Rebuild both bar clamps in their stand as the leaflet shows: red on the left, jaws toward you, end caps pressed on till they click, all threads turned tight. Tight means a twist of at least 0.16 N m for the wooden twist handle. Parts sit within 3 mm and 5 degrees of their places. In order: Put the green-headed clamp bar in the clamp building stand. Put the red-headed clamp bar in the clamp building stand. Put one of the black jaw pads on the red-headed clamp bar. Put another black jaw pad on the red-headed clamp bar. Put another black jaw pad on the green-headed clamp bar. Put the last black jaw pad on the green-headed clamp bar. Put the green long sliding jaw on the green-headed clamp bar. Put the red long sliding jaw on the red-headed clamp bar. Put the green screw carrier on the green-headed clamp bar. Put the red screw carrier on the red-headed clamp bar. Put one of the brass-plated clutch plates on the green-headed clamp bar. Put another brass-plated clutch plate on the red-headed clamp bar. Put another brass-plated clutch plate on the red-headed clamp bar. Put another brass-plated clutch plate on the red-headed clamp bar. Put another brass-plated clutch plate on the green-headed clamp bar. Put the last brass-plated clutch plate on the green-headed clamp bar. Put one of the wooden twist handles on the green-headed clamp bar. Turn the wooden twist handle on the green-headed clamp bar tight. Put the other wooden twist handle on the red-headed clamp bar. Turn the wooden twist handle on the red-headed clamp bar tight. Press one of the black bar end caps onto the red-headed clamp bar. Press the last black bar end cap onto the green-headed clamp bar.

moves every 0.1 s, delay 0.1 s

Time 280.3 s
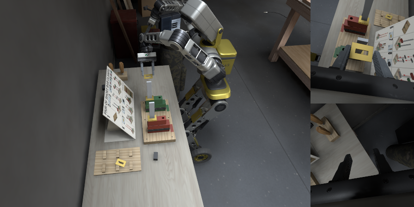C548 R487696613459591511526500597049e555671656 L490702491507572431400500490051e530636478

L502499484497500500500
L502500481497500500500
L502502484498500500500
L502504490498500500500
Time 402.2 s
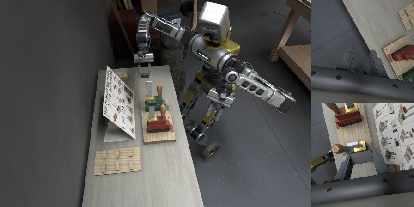C548 R485702490504590458400500490043e489658585 L568697405475591466419500558035e646677412

R507500491
R511500485501499500500
R513500482
R511503485
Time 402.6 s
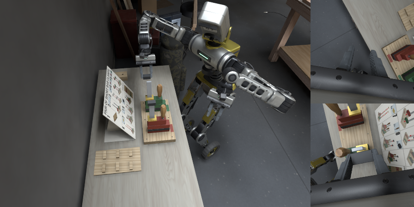C548 R489702486505591459401500489043e489657581 L568697405475591466419500558035e646677412

R506505491
R503506496499500500500
R501507499
R500508500
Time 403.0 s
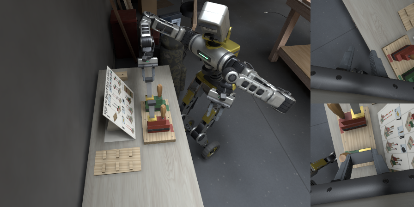C548 R491704482505591458401500489043e488657577 L568697405475591466419500558035e646677412

R500509500
R500509500
R500508500
R500507500
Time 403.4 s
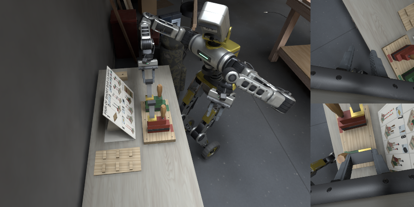C548 R491708482505591458401500490043e488658577 L568697405475591466419500558035e646677412

R500506500
R500508500e500499499
R500510500
R500509500
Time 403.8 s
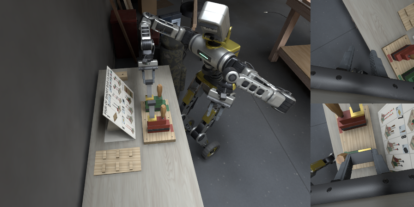C548 R491708482504590457401500490043e488658577 L568696405475591466419500558035e646677412

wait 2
R500505500
R500501500
R500499500
R500498500
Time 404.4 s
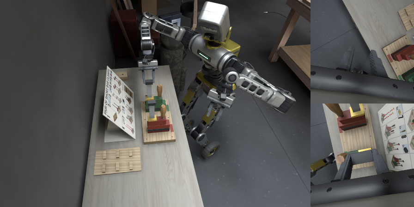C548 R491708482505590458401500490043e488658577 L568697405475591466419500558035e646677412

R500497500
hold
hold
R500499500501500500512
R500500500
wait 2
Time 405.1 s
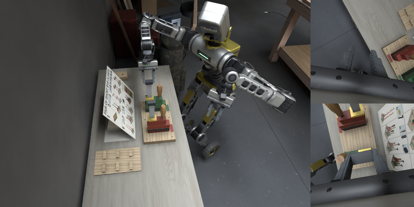C548 R491708482504591458401500490043e488658577 L568697405475591466419500558035e646677412

hold
R500501501
hold
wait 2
R500492500
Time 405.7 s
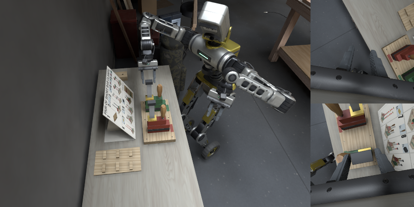C548 R491708482504591458401500490055e488658577 L568697405475591466419500558035e646677412

R499484501
R496479510499505500500
R492480521500511500500
R485485533500520500500
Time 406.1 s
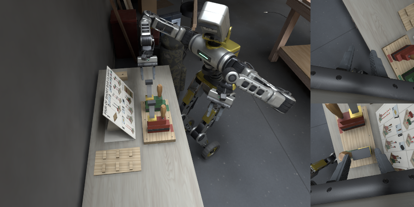C548 R490702485502591458400500495055e489656579 L568697405475591466419500558035e646677412

R478492541500527500500e510495538
R476496544500531500500e512497539
R476497545500532500500e512501535
R477498545501532500500e511504533
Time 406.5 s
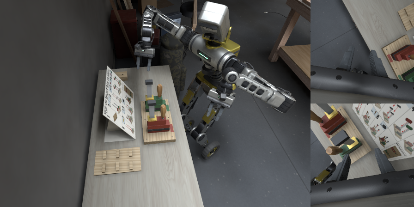C548 R481698503485590460406500535055e493654594 L568697405475591466419500558035e646677412

R478498547501531500500e511506530
R480498549501531500500e512508530
R482498551500531500500
R485498552500530500500
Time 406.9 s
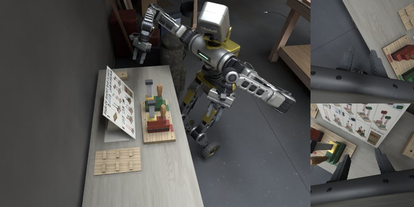C548 R472697523469591471432500574055e498657608 L568697405475591466419500558035e646677412

R488499553501528500500
R491499550501524500500
R494499544501519500500
R497499534501513500500
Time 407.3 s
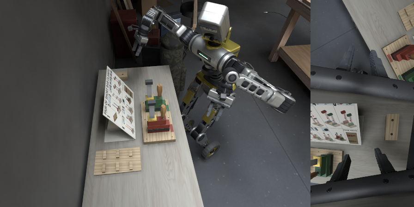C548 R468696545460590484465501594055e503666620 L568697405475591466419500558035e646677412

R498499523501508500500
R499499511501504500500
hold
hold
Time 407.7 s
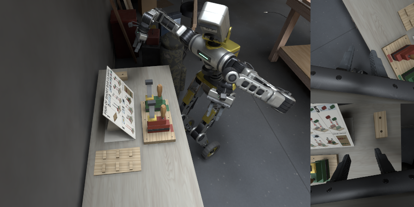C548 R467696554459590489476500597055e506671625 L568697405475591466419500558035e646677412

hold
hold
hold
hold
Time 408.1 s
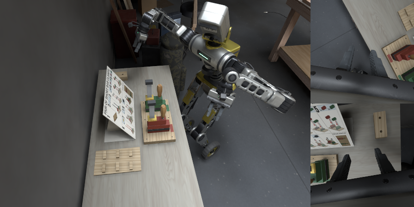C548 R467696553459591490475500597055e506671625 L568697405475591466419500558035e646677412

hold
hold
hold
hold
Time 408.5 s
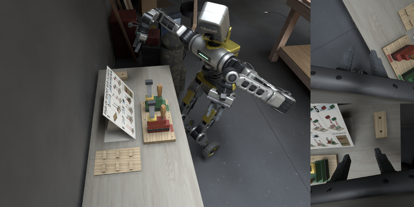C548 R467696553459591490475500597055e506671625 L568697405475591466419500558035e646677412

done
